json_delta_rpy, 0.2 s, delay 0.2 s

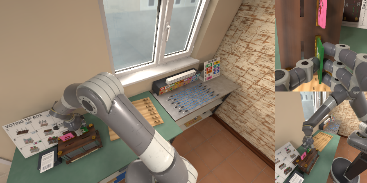R 446 491 231, 13 4 -99, 94 32 13, 0, tips 0 -12 175, 30 9 177, 0 9 178, -30 9 178. Base. Camera 21 144 964, 71 -11 -70, -15 -99 0

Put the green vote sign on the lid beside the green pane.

{"arm": {"thumb": {"thumb_x": 0.0, "thumb_y": -4.7, "thumb_z": 3.8}, "index": {"index_x": 0.0, "index_y": 2.2, "index_z": 1.1}, "middle": {"middle_x": 0.0, "middle_y": 2.3, "middle_z": 0.6}, "ring": {"ring_x": 0.0, "ring_y": 3.4, "ring_z": 2.2}}}
